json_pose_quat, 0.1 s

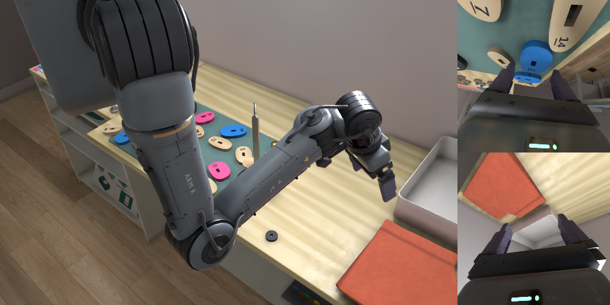R 469 -215 287, 34 0 -94, 0 100 0, 94. L 64 465 48, -31 48 -82, -84 -54 0, 73. Base. Camera -22 -716 948, 24 72 -65, 93 -37 -7
{"right": {"position": [0.469, -0.215, 0.287], "rotation": [0.174, 0.001, 0.985, -0.001], "gripper": 0.094}, "left": {"position": [0.064, 0.465, 0.048], "rotation": [0.143, -0.837, 0.457, 0.263], "gripper": 0.073}, "base": [0.000, 0.000, 0.000]}

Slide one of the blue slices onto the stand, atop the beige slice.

{"right": {"position": [0.469, -0.215, 0.286]}, "left": {"position": [0.064, 0.465, 0.037], "rotation": [0.145, -0.838, 0.457, 0.262]}}
